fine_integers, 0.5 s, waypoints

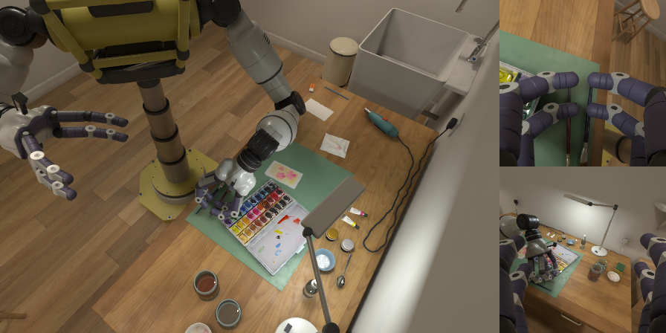R 615 -102 447, 50 84 -20, 86 -46 21, 202, tips 29 -117 235, 29 116 235, -29 116 235, -29 -116 235. L 626 164 45, 18 -64 -75, -61 -67 43, 12, tips 29 19 211, 29 -19 211, -29 -19 211, -29 19 210. Camera 1162 164 1085, -54 16 -82, 24 97 3
61489,-10156,44720,-17062,-12393,-15801,20170,2948,-11661,23465,2948,11641,23470,-2948,11641,23470,-2948,-11639,23471,62570,16423,4526,23742,-7331,5071,1246,2948,1906,21050,2948,-1901,21076,-2948,-1900,21076,-2948,1932,21049

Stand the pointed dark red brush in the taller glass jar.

61498,-10149,44709,-17062,-12391,-15805,20170,2948,-11659,23465,2948,11634,23473,-2948,11634,23473,-2948,-11634,23473,64085,17272,3900,23788,-7320,5105,1222,2948,1886,21062,2948,-1934,21095,-2948,-1934,21094,-2948,1937,21074
